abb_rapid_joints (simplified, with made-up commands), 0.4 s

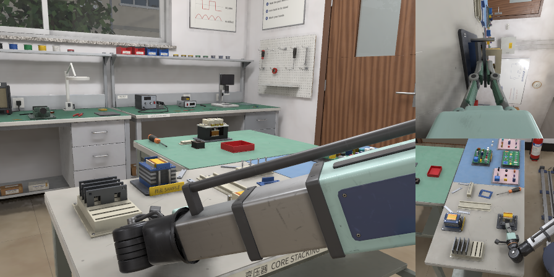R joints -35 68 81 81 -77 -107 26, 578 114 43, 26 -96 -9, 1 -9 100, 6. Torso joints 611. Base. Camera 25 510 343, 83 -52 -19, -53 -85 2
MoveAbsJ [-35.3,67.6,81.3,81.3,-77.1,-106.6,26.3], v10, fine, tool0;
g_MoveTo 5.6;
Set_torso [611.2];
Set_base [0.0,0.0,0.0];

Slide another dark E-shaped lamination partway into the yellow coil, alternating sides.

MoveAbsJ [-35.2,67.5,81.2,81.2,-77.2,-106.6,26.3], v10, fine, tool0;
g_MoveTo 22.0;
Set_base [0.0,-0.1,0.0];
